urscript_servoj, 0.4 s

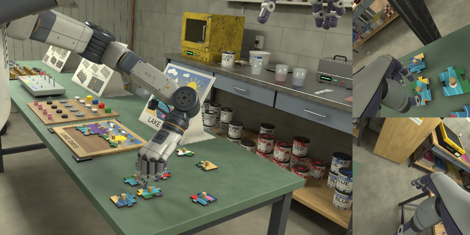R joints 110 17 -82 83 -106 91 -116, 607 -13 469, 0 0 -100, 100 0 0, 96, tips 15 -12 123, 21 106 124, 4 106 125, -13 107 122, -28 104 102. L joints 67 48 -94 89 -69 79 69, 421 223 41, 0 0 -100, 82 58 0, 18, tips 15 -24 124, 15 -70 126, 6 -44 74, -10 -40 66, -22 -39 59. Torso joints 791. Camera 247 -568 478, 27 91 -31, 96 -26 7
servoj([1.9238, 0.3054, -1.4239, 1.4512, -1.8536, 1.5919, -2.0196]) # right
rq_move(0) # right
set_thumb([0.015, -0.012, 0.123]) # right
set_index([0.021, 0.106, 0.124]) # right
set_middle([0.004, 0.106, 0.125]) # right
set_ring([-0.013, 0.107, 0.122]) # right
set_little([-0.028, 0.104, 0.102]) # right
servoj([1.1647, 0.8423, -1.6377, 1.5587, -1.2012, 1.3846, 1.2095]) # left
rq_move(208) # left
set_thumb([0.015, -0.024, 0.124]) # left
set_index([0.015, -0.070, 0.126]) # left
set_middle([0.006, -0.044, 0.074]) # left
set_ring([-0.010, -0.040, 0.066]) # left
set_little([-0.022, -0.039, 0.059]) # left
set_torso([0.791])

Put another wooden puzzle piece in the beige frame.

servoj([1.1360, 0.8214, -1.6442, 1.5204, -1.2134, 1.3638, 1.1831]) # left
rq_move(232) # left
set_thumb([0.015, -0.030, 0.124]) # left
set_index([0.015, -0.062, 0.126]) # left
set_middle([0.006, -0.043, 0.074]) # left
set_little([-0.021, -0.039, 0.059]) # left
